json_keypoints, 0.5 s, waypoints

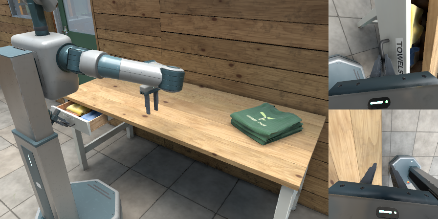R 393 -371 942, -1 0 -100, -99 14 1, 50. L 239 317 691, 66 0 -75, 75 0 66, 12. Base. Camera -613 -1230 1648, 70 54 -47, 60 -80 -3
{"right": {"points": [393.8, -371.1, 1061.5, 427.4, -376.2, 941.3, 358.2, -366.4, 941.8]}, "left": {"points": [160.1, 317.6, 781.1, 250.9, 317.3, 701.1, 227.1, 317.2, 680.3]}, "base": [0.0, 0.0, 0.000]}

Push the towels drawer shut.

{"right": {"points": [394.0, -371.5, 1061.4, 427.6, -376.4, 941.1, 358.4, -366.6, 941.7]}, "left": {"points": [238.4, 316.8, 780.3, 326.1, 316.9, 697.8, 311.2, 316.8, 684.4]}, "base": [-0.1, 0.0, 0.000]}
